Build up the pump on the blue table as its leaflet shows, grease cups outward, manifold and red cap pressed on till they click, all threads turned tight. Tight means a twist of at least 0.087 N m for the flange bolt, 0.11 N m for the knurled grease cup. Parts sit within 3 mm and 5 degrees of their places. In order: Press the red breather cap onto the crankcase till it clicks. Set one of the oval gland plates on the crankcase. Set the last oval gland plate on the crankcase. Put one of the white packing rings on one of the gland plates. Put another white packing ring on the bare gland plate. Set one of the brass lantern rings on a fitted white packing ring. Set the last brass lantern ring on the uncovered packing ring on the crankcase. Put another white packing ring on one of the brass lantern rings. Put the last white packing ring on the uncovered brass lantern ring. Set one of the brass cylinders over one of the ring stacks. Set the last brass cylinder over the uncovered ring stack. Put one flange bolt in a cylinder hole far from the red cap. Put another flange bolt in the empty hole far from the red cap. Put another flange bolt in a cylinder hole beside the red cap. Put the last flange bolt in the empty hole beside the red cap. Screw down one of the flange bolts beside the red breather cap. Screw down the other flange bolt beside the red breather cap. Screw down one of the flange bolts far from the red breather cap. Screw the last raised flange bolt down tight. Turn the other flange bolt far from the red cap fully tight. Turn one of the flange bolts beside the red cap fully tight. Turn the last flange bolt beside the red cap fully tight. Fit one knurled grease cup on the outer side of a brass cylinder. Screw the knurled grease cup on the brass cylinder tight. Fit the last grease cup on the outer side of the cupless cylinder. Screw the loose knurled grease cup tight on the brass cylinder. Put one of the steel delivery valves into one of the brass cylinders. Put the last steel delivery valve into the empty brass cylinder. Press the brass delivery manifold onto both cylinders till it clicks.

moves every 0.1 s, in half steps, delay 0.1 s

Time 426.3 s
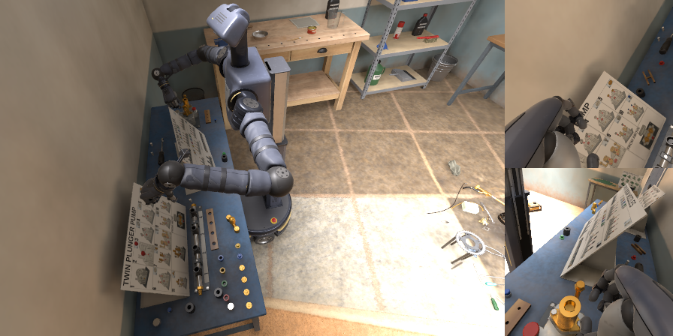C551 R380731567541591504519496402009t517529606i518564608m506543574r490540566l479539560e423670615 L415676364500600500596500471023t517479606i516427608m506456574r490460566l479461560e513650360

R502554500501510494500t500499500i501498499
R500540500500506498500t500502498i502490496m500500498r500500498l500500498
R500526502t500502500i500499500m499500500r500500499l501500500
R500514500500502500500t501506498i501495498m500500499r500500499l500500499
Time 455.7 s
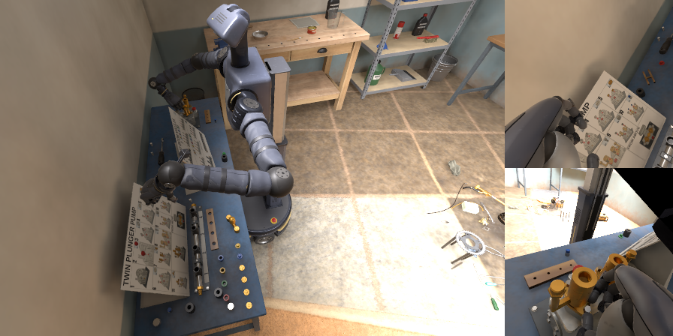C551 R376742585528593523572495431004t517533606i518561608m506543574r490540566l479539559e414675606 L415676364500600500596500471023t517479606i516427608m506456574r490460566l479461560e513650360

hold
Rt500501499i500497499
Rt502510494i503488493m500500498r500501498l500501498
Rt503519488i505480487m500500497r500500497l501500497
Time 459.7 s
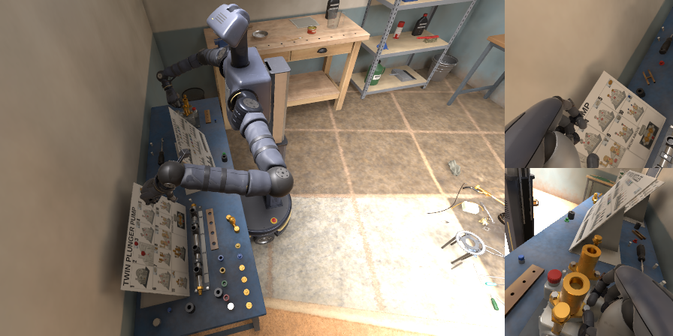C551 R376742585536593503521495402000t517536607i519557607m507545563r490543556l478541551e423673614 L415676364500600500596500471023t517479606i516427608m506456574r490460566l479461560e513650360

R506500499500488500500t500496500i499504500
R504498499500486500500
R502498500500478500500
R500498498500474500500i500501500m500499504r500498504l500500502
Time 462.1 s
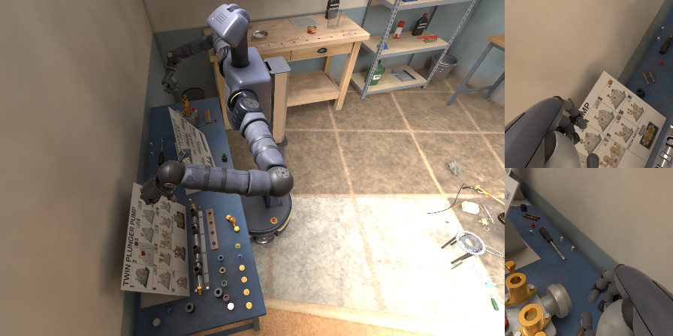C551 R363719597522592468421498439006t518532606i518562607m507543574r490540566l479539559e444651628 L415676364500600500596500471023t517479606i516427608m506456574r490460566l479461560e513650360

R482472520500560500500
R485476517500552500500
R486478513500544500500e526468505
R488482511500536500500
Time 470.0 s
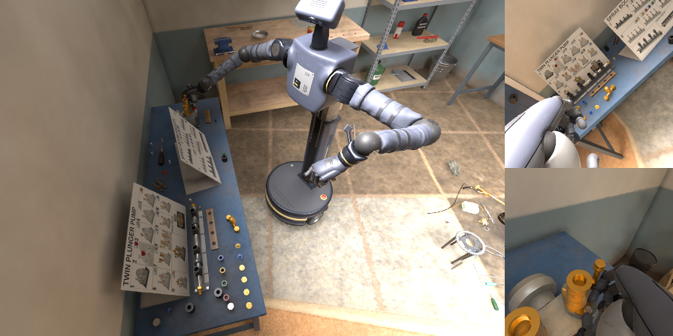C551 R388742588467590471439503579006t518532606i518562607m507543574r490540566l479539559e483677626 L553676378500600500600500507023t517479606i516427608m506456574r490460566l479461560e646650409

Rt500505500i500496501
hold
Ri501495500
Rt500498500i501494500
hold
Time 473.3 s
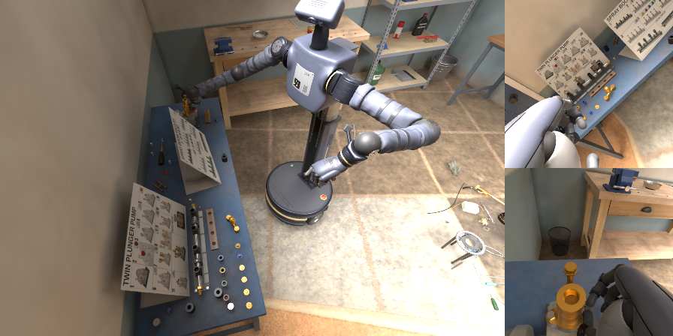C551 R388741589457590510530503595000t518535606i519556608m507545563r490542556l478542551e471692596 L553676378500600500600500507023t517479606i516427608m506456574r490460566l479461560e646650409

R505506497500512500500
R505506497
hold
R505506497500502498500
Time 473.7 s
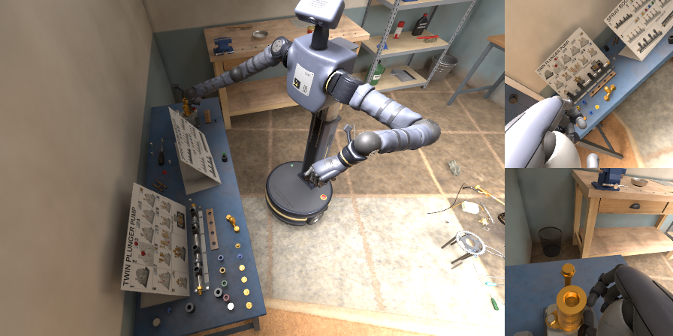C551 R388741589457589513536503593000t517536606i519556609m507545563r490542556l478542551e470692594 L553676378500600500600500507023t517479606i516427608m506456574r490460566l479461560e646650409

hold
hold
R504504497500500498500t501512493i502487492
R502502500500496498500t500499500i500499500
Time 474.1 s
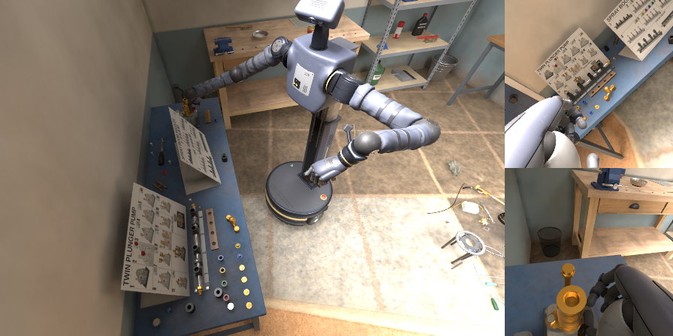C551 R388741589458590514537503593000t517536606i519556609m507545563r490542556l478542551e470692593 L553676378500600500600500507023t517479606i516427608m506456574r490460566l479461560e646650409

R500502500500494500500t500498500i500501500e500494512
R500502500500492500500t499497500i499503500
R498500502500488500500t499495501i499504500
R498498502500486500500t500497500i499504500
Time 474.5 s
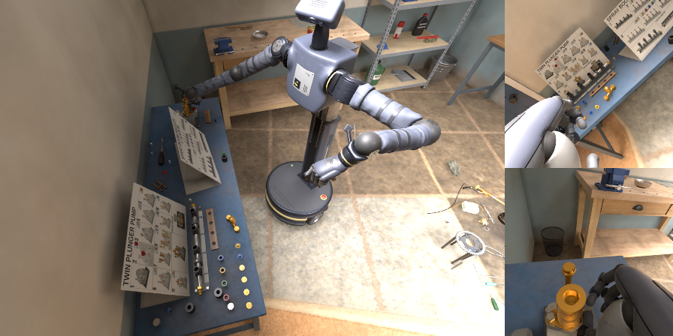C551 R388742588458590511532503595003t517533606i519558609m507545563r490542556l478542551e471691596 L553676378500600500600500507023t517479606i516427608m506456574r490460566l479461560e646650409

R498496502500478500500i499504500m500500502r500499501l500499501
R499496504500474500500t500501500m500499506r500497503
R501498504500482500500i500501499r500498506l501498505
Rm500500506l501499504
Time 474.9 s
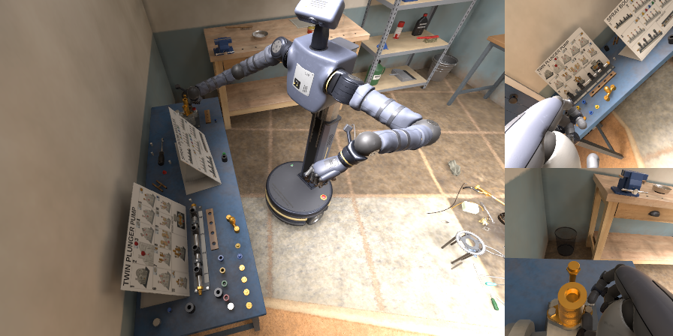C551 R388741589456590505517503599006t517532606i518562609m507544567r490540558l478541552e473691602 L553676378500600500600500507023t517479606i516427608m506456574r490460566l479461560e646650409

Rm499500506l501498504
Rr500500502l501498503
R500500500500496500500r500500502l501499503
R500500500500480500500m500500501r500500502
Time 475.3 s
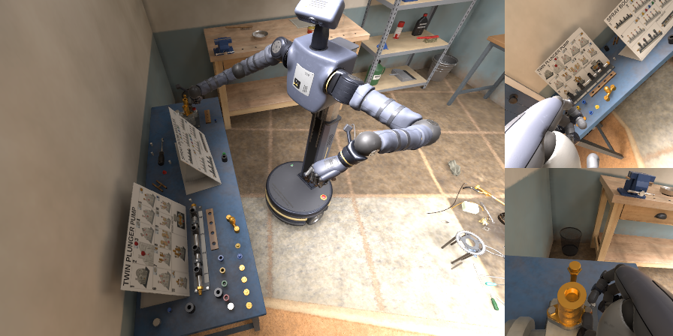C551 R388741588456590504515503599006t517532607i518562608m506544573r490540563l479538557e474691603 L553676378500600500600500507023t517479606i516427608m506456574r490460566l479461560e646650409

R500500502500460500500r500500502
R499500506500442500500r500500502l500501501
R499498506498432500500
R498498502498434500500e528450574
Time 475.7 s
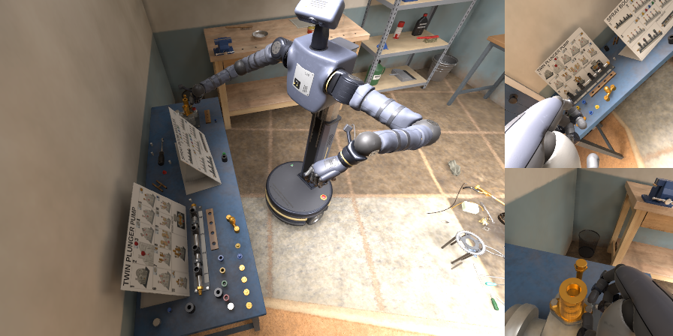C551 R388741589458590490483503598006t517532607i518562608m506543574r490540565l479539559e479686616 L553676378500600500600500507023t517479606i516427608m506456574r490460566l479461560e646650409

R498498500500440500500l500500501
R498498500500450500500
R498500502500460500500
R498502502498472500500
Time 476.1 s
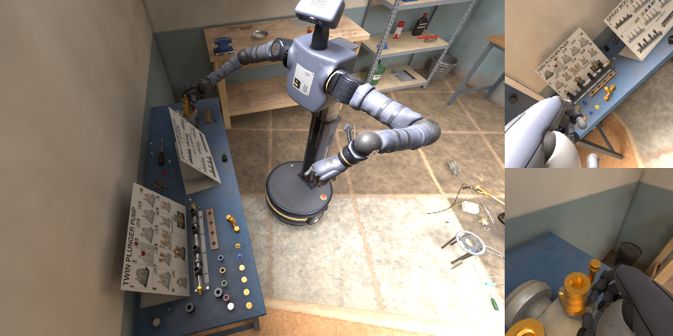C551 R388741588465590474445503583006t517532607i518562608m506543574r490540566l479539560e483677626 L553676378500600500600500507023t517479606i516427608m506456574r490460566l479461560e646650409

R500504502498482500500
hold
R500502500500496500500
hold
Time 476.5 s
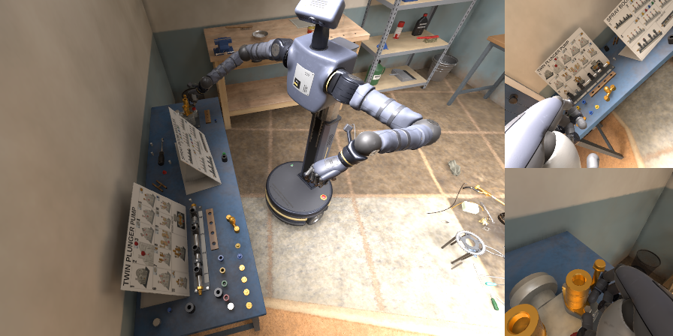C551 R388741588468590470436503577006t517532607i518562608m506543574r490540566l479539560e484675628 L553676378500600500600500507023t517479606i516427608m506456574r490460566l479461560e646650409

hold
R498500498t500504500i500496500
Rt500505500i500495500
hold
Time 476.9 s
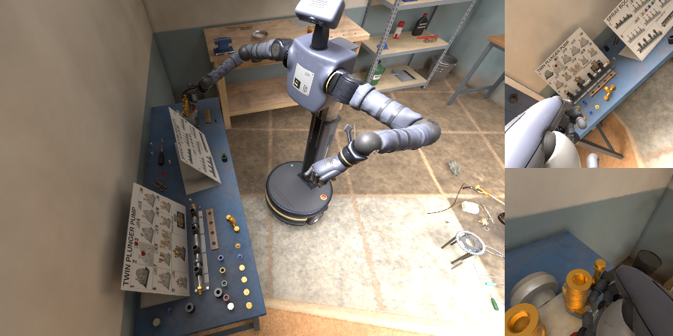C551 R388742588468590469435503576002t517535607i518559608m506543574r490540566l479539560e484675627 L553676378500600500600500507023t517479606i516427608m506456574r490460566l479461560e646650409

Rt500499500i500495500
Rt500497500i500495500
Ri501495500
Rt501508495i502492494m500500499r500500499l500500499
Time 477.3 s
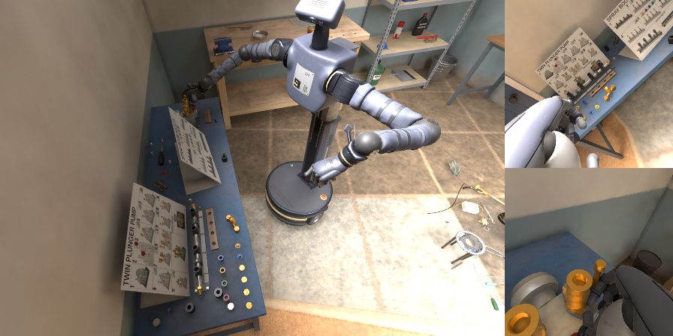C551 R388741588468590470435503576001t517533607i518556609m506543574r490540566l479539560e484675628 L553676378500600500600500507023t517479606i516427608m506456574r490460566l479461560e646650409

Rt503518489i504485488m500500497r500500497l501500497
Rt504525484i505479482
Rt503520488i504481486m500500497r500500497l501501497
Rt502516491i503485489m500500497r500500497l501501497
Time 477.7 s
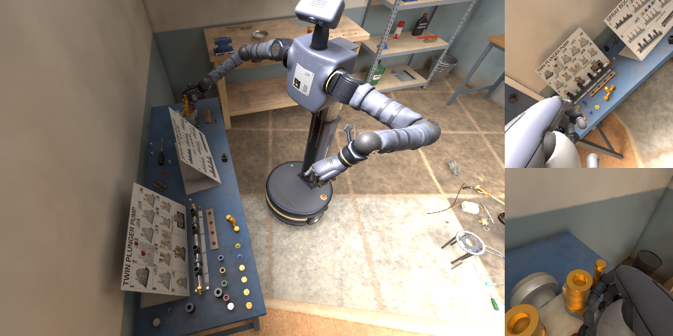C551 R388741588468590470435503576000t517535606i519556608m506544571r490540563l479539557e484675628 L553676378500600500600500507023t517479606i516427608m506456574r490460566l479461560e646650409

Ri504484488m500500497
Rt503518488i504482485m500500497r500500497l500500498
R500500500500502500500t503522485i505479482m500500497r500501497l500500498
R504502501500508500500t503520487i505481484m500500497l500500498
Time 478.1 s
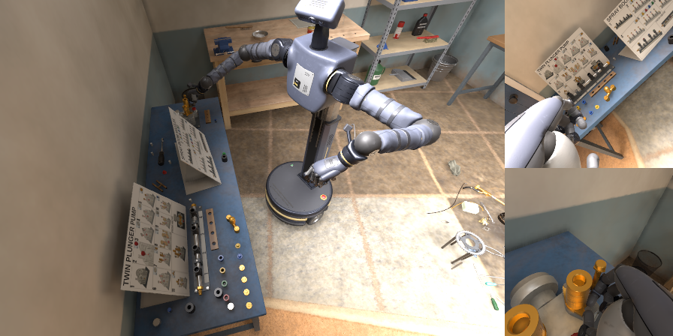C551 R388741588468590470436503577000t517535606i519556608m506544567r490540559l479540554e484675628 L553676378500600500600500507023t517479606i516427608m506456574r490460566l479461560e646650409

R507504503500512500500t503519488i504481485m500500497r500501497l500501498
R507506503500514500500t503519487m500500497l500501498
R506504501502516498500t504521485i505479482m500501498r500501498
R506504501502518498500t504522484i505478481l500501499
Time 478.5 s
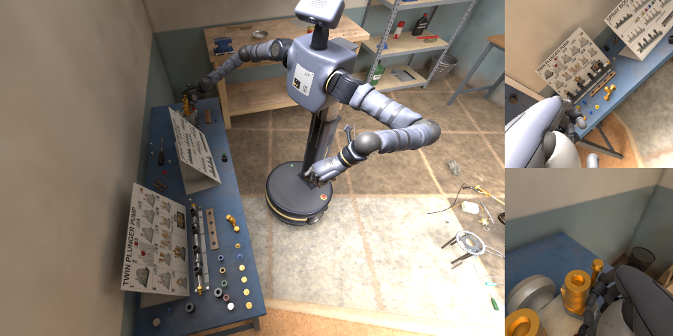C551 R388741588465590473443503582000t517536606i519556609m506544563r490541557l478541551e483678626 L553676378500600500600500507023t517479606i516427608m506456574r490460566l479461560e646650409

R506504501500516498500r500502499
R506504501500516500500
R506506501500518500500
R506506501500518498500
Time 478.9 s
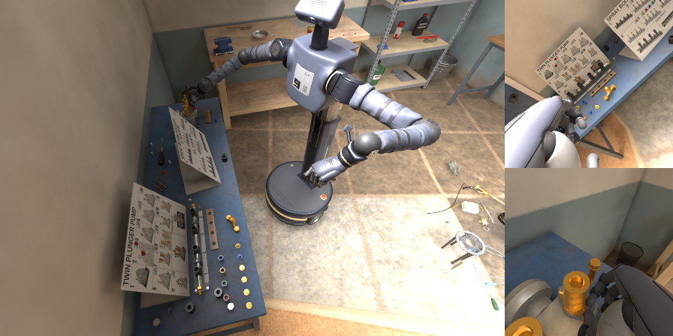C551 R388741588462590477453503588000t517536606i519556609m506545563r490543556l478542551e482681623 L553676378500600500600500507023t517479606i516427608m506456574r490460566l479461560e646650409

R506504501500516498500
R506504501500516498500
R506504501500518500500
R506504501500518500500
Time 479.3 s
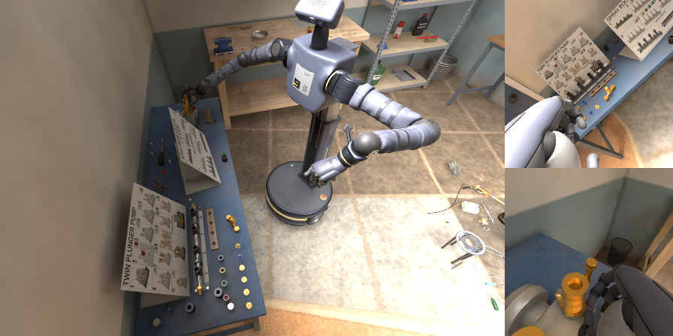C551 R388741588460590481464503593000t517536606i519556609m506545563r490543556l478542551e481683620 L552676378500600500600500507023t517479606i516427608m506456574r490460566l479461560e646650409

R506504501502516498500
R506504501502516498500
R506506501500518498500
R508506500500518500500
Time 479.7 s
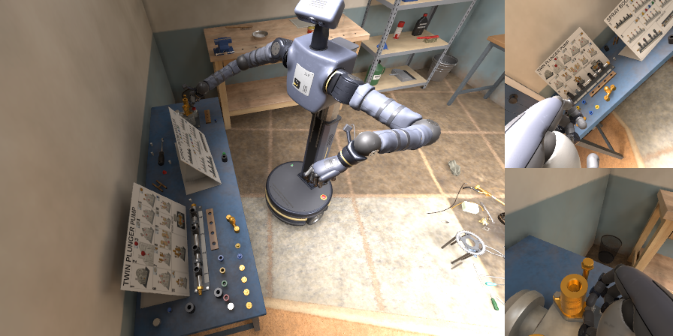C551 R388741588458590486474503597000t517536606i519556609m506545563r490543556l478542551e480686617 L552676378500600500600500507023t517479606i516427608m506456574r490460566l479461560e646650409

R508506500500516500500
R506506501500514498500
R506506501500512498500
hold
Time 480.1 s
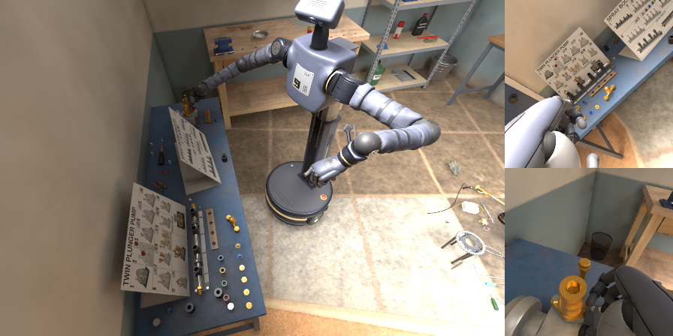C551 R388741588457590490483503599000t517536606i519556609m506545563r490543556l478542551e479688614 L553676378500600500600500507023t517479606i516427608m506456574r490460566l479461560e646650409

hold
R504504501500498498500t503518490i504482487
R502502500500494498500t501506497i501493496
R502502500500492498500t500499500i500501500
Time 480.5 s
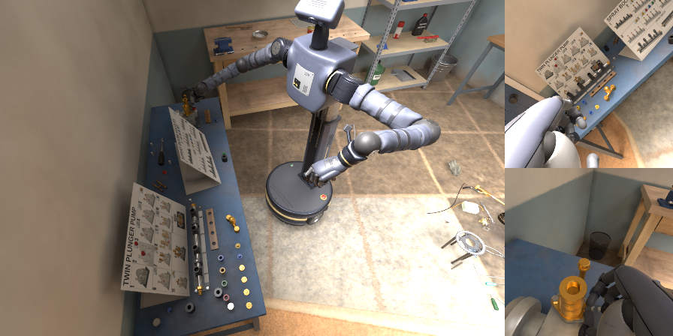C551 R388741588457590489482503598000t517536606i519556609m506545563r490543556l478542551e479687614 L553676378500600500600500507023t517479606i516427608m506456574r490460566l479461560e646650409

R502502502500492500500t500498500i500502500
R500500500500490500500t500496500i500504500
R498498500500486500500t500495500i500504500
R498498502500478500500t500498500i499504500m500499502r500499502l500499501e505478525
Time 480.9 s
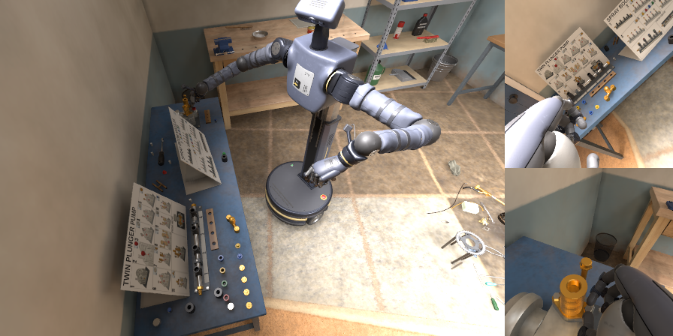C551 R388741588458590486474503596005t517532606i519560609m506545563r490543556l478542551e480686616 L553676378500600500600500507023t517479606i516427608m506456574r490460566l479461560e646650409

R498498502500474500500i499503499m500499506r500498504l500499504
R500498502500480500500i499501499m500498507l500499503
Rm500499507r500499506l501499505
Rm500500505l500500503
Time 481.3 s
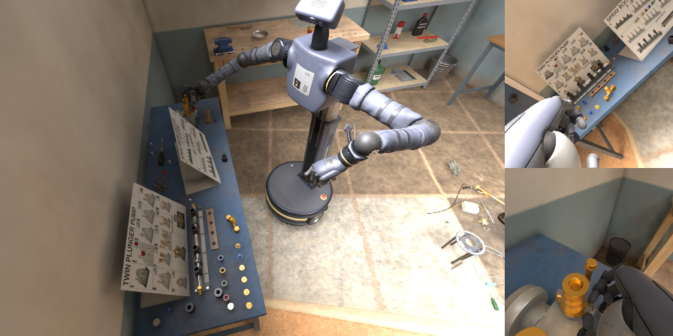C551 R388741588461590481461503592005t517532606i518562608m506542570r490541560l478540555e481682621 L553676379500600500600500507023t517479606i516427608m506456574r490460566l479461560e646650409

Rm500500502r500500504l500500503
R500496500t501500500m500501502l500500502
R500482500r500500502
R500462500m500501502
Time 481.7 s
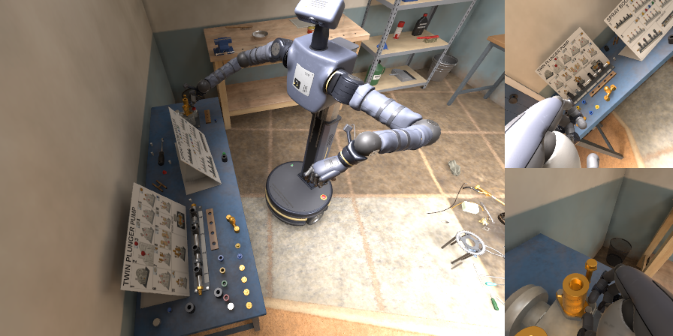C551 R388740588461590481461503592006t518532606i518562608m506543573r490541564l478540558e481682621 L553676378500600500600500507023t517479606i516427608m506456574r490460566l479461560e646650409

R502436491502502500500r500500502l501500501
R504418479504506497500
R510416451507514494500l500499501
R515432425513520493500l500499501
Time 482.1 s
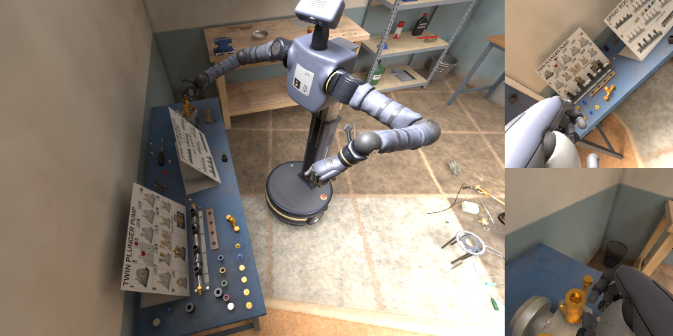C551 R389724584461591485466501594006t518532606i518562608m506544574r490541566l479540559e478680619 L553676379500600500600500507023t517479606i516427608m506456574r490460566l479461560e646650409

R514482421513518493500
R511532436511514494500e473534428
R509566463507510494500e490530453
R504572489
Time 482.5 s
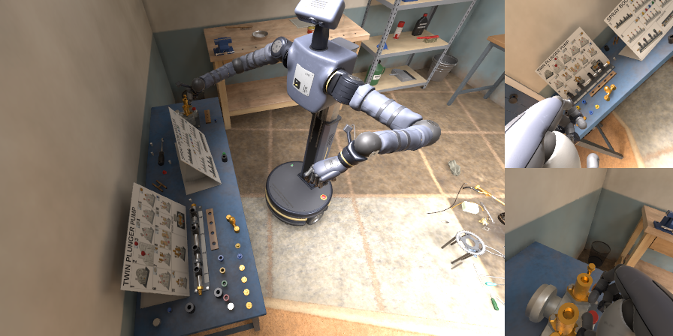C551 R392727571464593496477495597006t518532606i518562608m506544574r490541566l479539560e472686605 L553676378500600500600500507023t517479606i516427608m506456574r490460566l479461560e646650409

R502566502
R500552502
R500538498
R502528498
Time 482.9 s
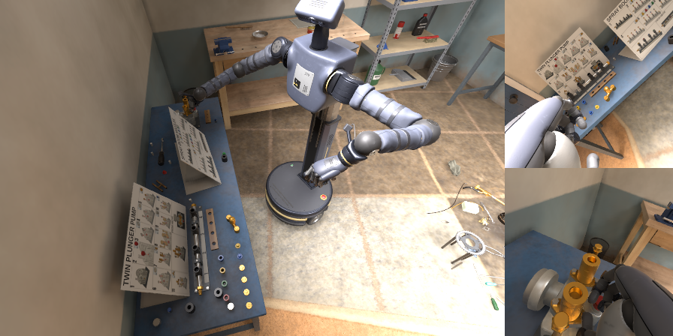C551 R392739571465593496477495597006t518532606i518562608m506544574r490541566l479539560e473691603 L553676378500600500600500507023t517479606i516427608m506456574r490460566l479461560e646650409

R500514500
hold
hold
hold
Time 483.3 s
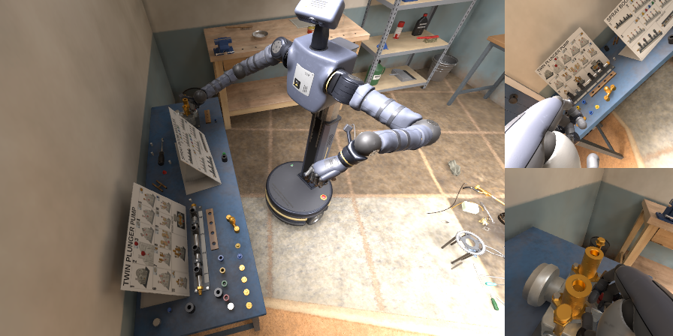C551 R392741571465593496477495597006t518532606i518562608m506544574r490541566l479539560e474691602 L553676378500600500600500507023t517479606i516427608m506456574r490460566l479461560e646650409

R502500500500512500500
R502500500500522502500
R500500498498524502500
R500500500500522500500
